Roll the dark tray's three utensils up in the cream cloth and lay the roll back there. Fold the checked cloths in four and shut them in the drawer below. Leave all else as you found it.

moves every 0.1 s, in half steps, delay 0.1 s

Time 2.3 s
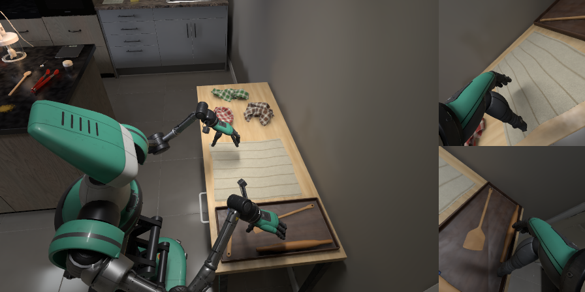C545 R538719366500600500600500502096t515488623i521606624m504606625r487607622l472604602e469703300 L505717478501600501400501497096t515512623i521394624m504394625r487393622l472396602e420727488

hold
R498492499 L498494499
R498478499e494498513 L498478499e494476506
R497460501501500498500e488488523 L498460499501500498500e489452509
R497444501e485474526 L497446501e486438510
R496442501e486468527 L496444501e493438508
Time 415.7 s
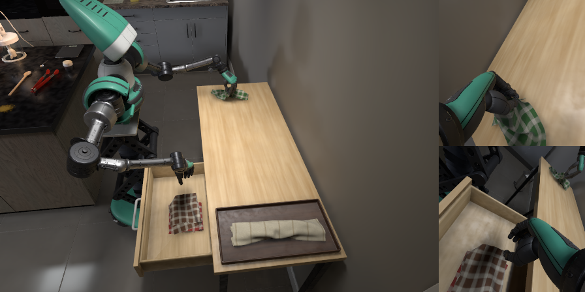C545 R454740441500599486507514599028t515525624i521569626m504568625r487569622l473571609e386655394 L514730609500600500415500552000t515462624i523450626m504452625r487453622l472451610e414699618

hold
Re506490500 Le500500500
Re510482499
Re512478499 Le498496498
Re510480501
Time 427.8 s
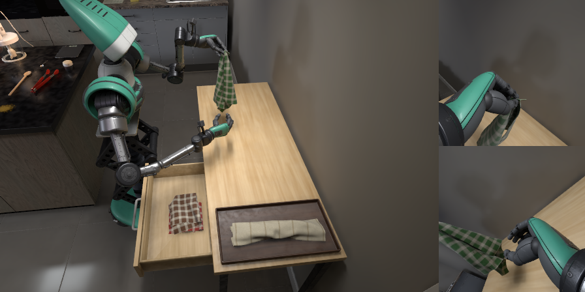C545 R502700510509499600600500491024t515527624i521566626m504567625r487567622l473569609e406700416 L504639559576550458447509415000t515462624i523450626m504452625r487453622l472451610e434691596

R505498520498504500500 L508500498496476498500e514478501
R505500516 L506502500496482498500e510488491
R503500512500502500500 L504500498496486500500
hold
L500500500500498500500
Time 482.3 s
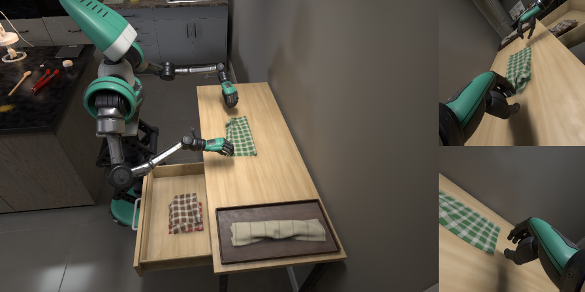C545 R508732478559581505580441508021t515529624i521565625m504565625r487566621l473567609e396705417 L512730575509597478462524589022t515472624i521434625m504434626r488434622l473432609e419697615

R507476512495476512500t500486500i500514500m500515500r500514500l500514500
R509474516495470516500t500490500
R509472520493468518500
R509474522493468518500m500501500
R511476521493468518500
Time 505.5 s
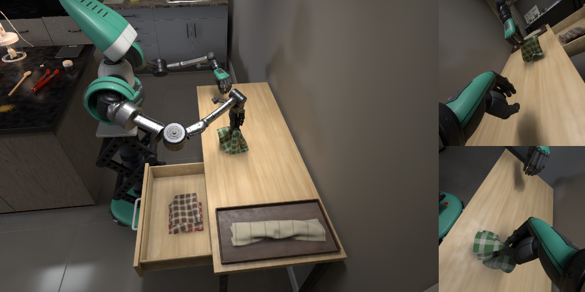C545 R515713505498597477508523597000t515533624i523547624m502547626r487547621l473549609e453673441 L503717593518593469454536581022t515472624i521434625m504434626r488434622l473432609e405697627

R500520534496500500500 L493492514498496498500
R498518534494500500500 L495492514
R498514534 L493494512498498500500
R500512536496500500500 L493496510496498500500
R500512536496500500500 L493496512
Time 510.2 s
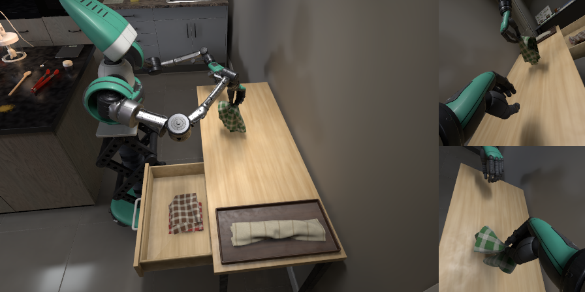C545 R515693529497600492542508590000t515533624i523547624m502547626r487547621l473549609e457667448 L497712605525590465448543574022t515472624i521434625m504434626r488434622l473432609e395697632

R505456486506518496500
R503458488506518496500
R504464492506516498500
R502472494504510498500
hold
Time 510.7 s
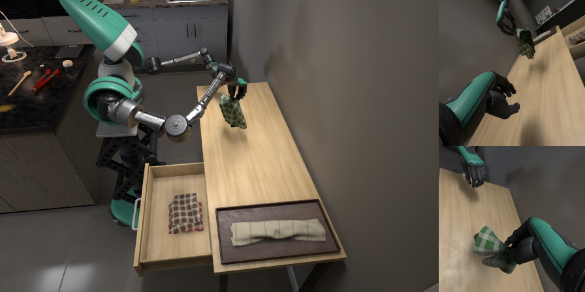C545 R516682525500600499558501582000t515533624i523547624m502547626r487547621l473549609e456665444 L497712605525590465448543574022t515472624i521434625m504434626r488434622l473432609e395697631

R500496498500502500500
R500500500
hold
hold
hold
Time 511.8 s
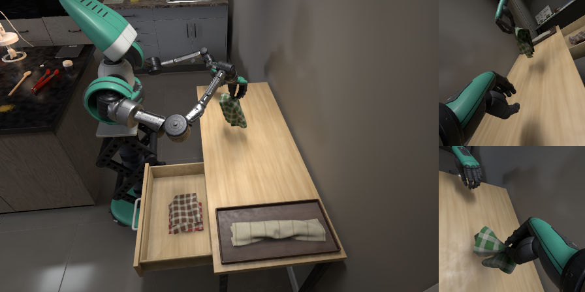C545 R517680525500600500560500580000t515533624i523547624m502547626r487547621l473549609e456664444 L497712605525590465448543574022t515472624i521434625m504434626r488434622l473432609e395697631

R500490504500506500500 L502494496487488517500
R498488504500506500500 L504494492483486521500
R498486504500506498500 L503494490481484523500
R500484504500506498500 L503492490481484525500
R500486506500506500500 L503492490481484525500
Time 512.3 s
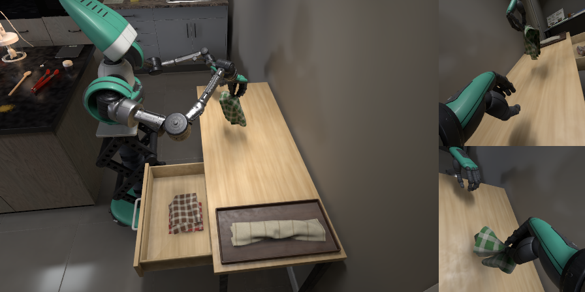C545 R516678526500600500562500578000t515533624i523547624m502547626r487547621l473549609e456663444 L498711603516589457436543564030t515476624i521431625m504430626r488430622l473428609e396697631

R500486506500506500500 L503492490481484523500
R500486506500506500500 L501494490481484523500
R498486504500506500500 L501492490481484523500
R498486504500506500500 L503492488481484525500e498496504
R498486504500506500500 L503492486481484525500
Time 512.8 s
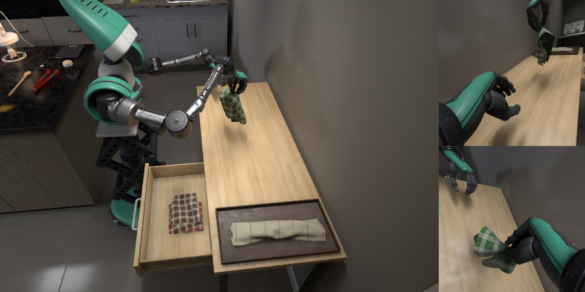C545 R517674527500600500567500574000t515533624i523547624m502547626r487547621l473549609e457661446 L498709600505581442418536545030t515476624i521431625m504430626r488430622l473428609e397697631

R500486506500506500500 L503494486481484523500
R500486506500506500500 L503494486479484521500
R500486506500506500500 L503494486477486519500
R500486504500506500500 L503494486473488517500
R500484504500506500500 L503494486471488516500
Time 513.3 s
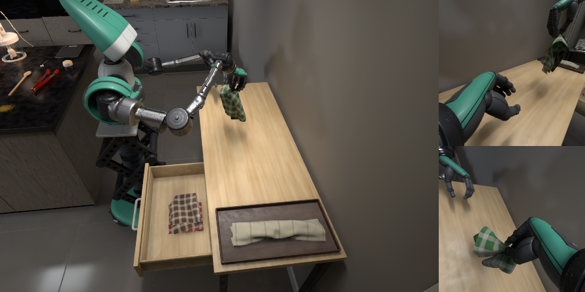C545 R517671529500600500571500571000t515533624i523547624m502547626r487547621l473549609e458659448 L499707596498569428407526527030t515476624i521430625m504430626r488430622l473428609e396698631

R498484506500506500500 L503494484471488516500
R498484506500506500500 L503494482471490516500
R500484506500506500500 L505494482471490514500
R500484504500506500500 L505494480471490514500
R498484506500506500500 L505494478471488516500
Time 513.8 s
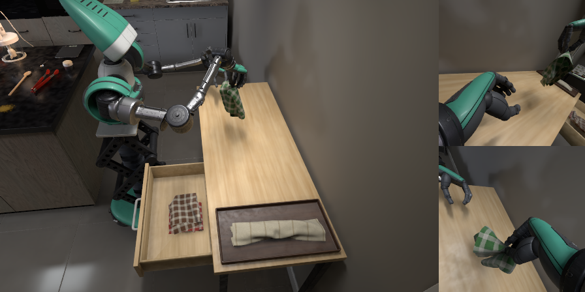C545 R517667530500600500574500567000t515533624i523547624m502547626r487547621l473549609e459657450 L500705591499548412402518511030t515476624i521430625m504430626r488430622l473428609e395702627

R498486506500506498500 L505492476471488516500
R500486506500508498500 L505494476471488516500
R500488504500508500500 L505492474471490514500
R500488504500506500500 L505492472471490514500
R498488504500504500500 L505492472470490510500
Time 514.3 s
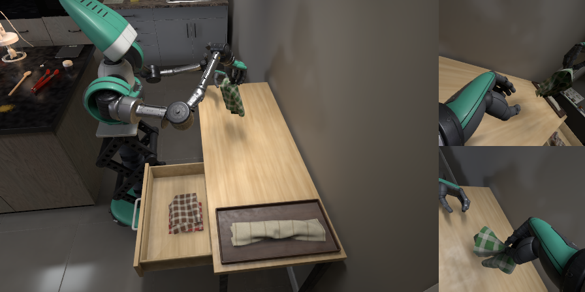C545 R517663532501600500578500562000t515533624i523547624m502547626r487547621l473549609e459655452 L502703584503523403400507498030t515476624i521430625m504430626r488430622l473428609e393707623

R498490504500504500500 L504492470468490504500
R500490504500504500500e500488502 L506492468468490500500
R500492504500504500500 L506494466468490498500
R500490502500504500500 L506492464468490496500
R498492504500504500500 L508492460466490496500
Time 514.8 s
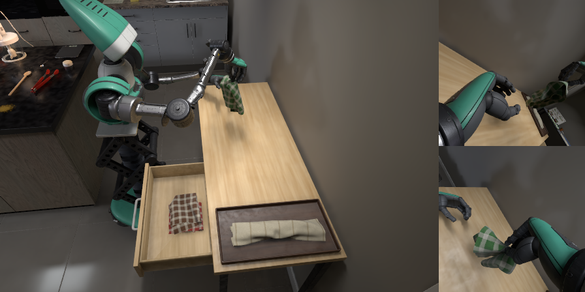C545 R517661533501600500581499559000t515533624i523547624m502547626r487547621l473549609e460652453 L504700577512495401401502488030t515476624i521430625m504430626r488430622l473428609e391714613

R498492504500504500500 L510488457466490496500
R500494504500504500500 L510490455468490498500
R500494502 L508490454468490498500e497522438
R500494502500504500500 L508488454468490496500e497516442
R498494502 L506490462474492497500e500510454
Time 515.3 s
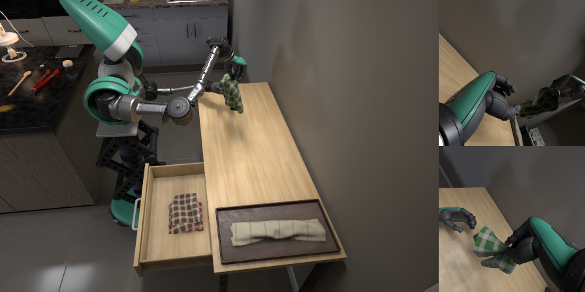C545 R516659534500600500583500556000t515533624i523547624m502547626r487547621l473549609e460651454 L507696566519466408402501479030t515476624i521430625m504430626r488430622l473428609e390721597

L505492474482494499500e500506468
L503498488
R500498502 L502500496496500500500
hold
hold
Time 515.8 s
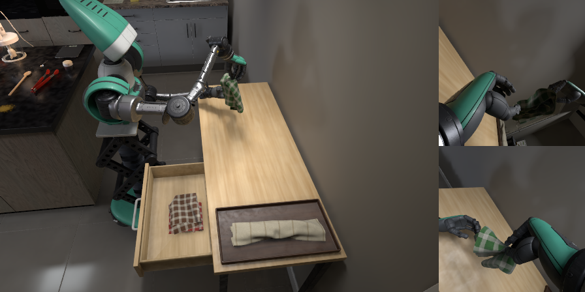C545 R516659534500600500583500555000t515533624i523547624m502547626r487547621l473549609e460651455 L508695560522453415403499475030t515476624i521430625m504430626r488430622l473428609e390723590

hold
hold
hold
hold
hold
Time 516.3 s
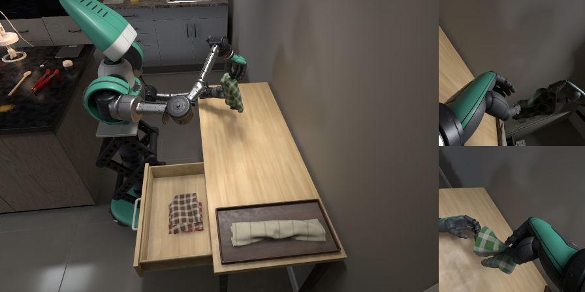C545 R516658534500600500583500555000t515533624i523547624m502547626r487547621l473549609e460650455 L508695560522453415403499475030t515476624i521430625m504430626r488430622l473428609e390723590

hold
hold
hold
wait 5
L500496494
L501494488
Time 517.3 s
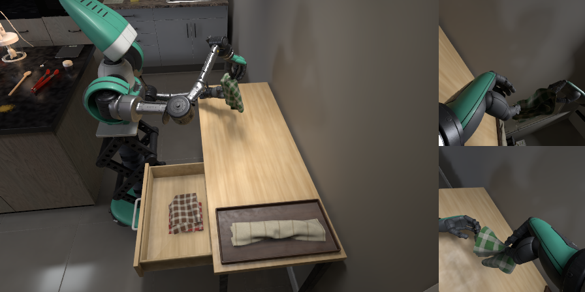C545 R516659534500600500583500555000t515533624i523547624m502547626r487547621l473549609e460650455 L508695560522453415403499475030t515476624i521430625m504430626r488430622l473428609e390723590

L503490482
L503488480502500498500
L503486478
L503486476
L505486476e506500500
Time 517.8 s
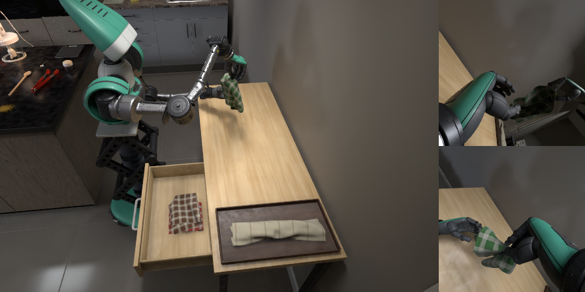C545 R516659534500600500583500555000t515533624i523547624m502547626r487547621l473549609e460650455 L509692556522453414403500475030t515476624i521430625m504430626r488430622l473428609e391723588

L505488478e506498504
L503492482e504498508
L501494488e504496508
L500496494e502498506
L500498498e500500504
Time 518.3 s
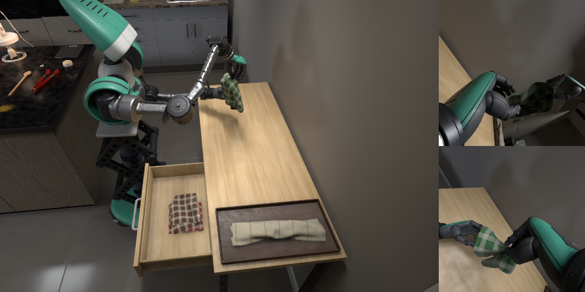C545 R516659534500600500583500555000t515533624i523547624m502547626r487547621l473549609e460651455 L510690551522453414403500475030t515476624i521430625m504430626r488430622l473428609e393722589

hold
hold
Lt500496500i500503500m500503500r500503500l500503500
Lt500494500i500505500m500506500r500505500l500505500
Li500505500r500505500
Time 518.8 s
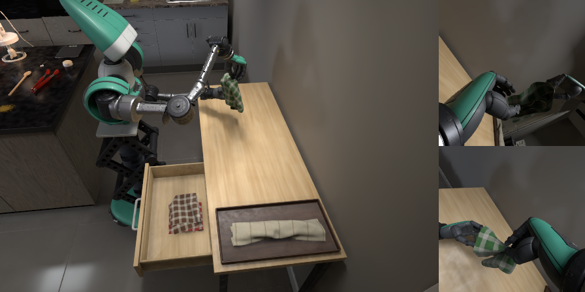C545 R516659534500600500583500555000t515533624i523547624m502547626r487547621l473549609e460651455 L510690550522453414403500475027t515474624i521432625m504432626r488431622l473429609e393722590

Lt500495500i500505500m500506500r500505500l500505500
Lt500496500i500505500m500506500r500505500l500505500
Lt500496500i500505500m500506500r500505500l500505500
Lt500496500i500505500m500506500r500505500l500505500
Lt500496500i500505500m500506500r500505500l500505500
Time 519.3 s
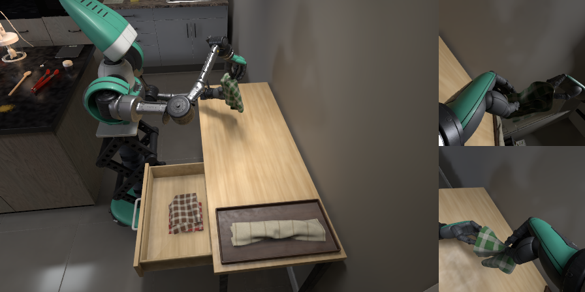C545 R516659534500600500583500555000t515533624i523547624m502547626r487547621l473549609e460651455 L510690550522453414403500475013t515467624i521439626m504440626r488439622l472437609e393722590

Lt500496500i500505500m500506500r500505500l500505500
Lt500495500i500506500m500506500r500505500l500505500
Lt500495500i500506500m500506499r500505500l500505500
Lt500495500i500506499m500506499r500506500l500505500
Lt500495500i500507499r500506500l500505500
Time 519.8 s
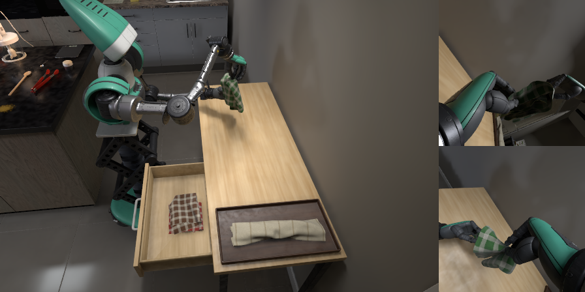C545 R516659534500600500583500555000t515533624i523547624m502547626r487547621l473549609e460651455 L510690550522453414403500475000t515461625i521446626m504449626r488446622l472444609e393722590

Lt500493499r500506500l500505500
Lt500492497i500504498
Lt501482493i499510496m500506497
Lt502473488i498515494m501508495
Lt502471487i498516494m501509495
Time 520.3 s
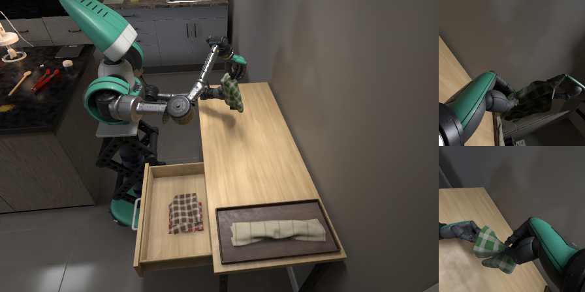C545 R516659534500600500583500555000t515533624i523547624m502547626r487547621l473549609e460651455 L510690550522453414403500475000t516460625i522449626m503451626r488453622l472451609e393722590

hold
hold
Lt502472487
Lm501508496
hold
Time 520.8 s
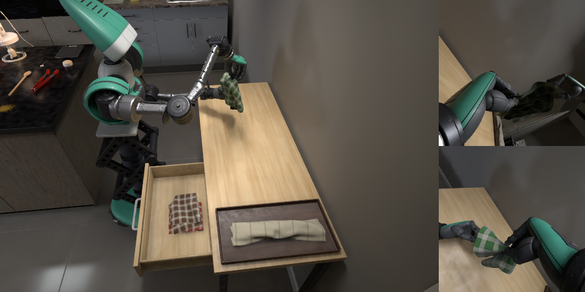C545 R516659534500600500583500555000t515533624i523547624m502547626r487547621l473549609e460651455 L510690550522453414403500475000t517460625i524450626m504452626r488454622l472451609e393722590

hold
hold
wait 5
R500500494504502502500 L500492502506502502500
R499502488506504504500 L500486506514504503500
R501504484508506506500 L501480510524504505500
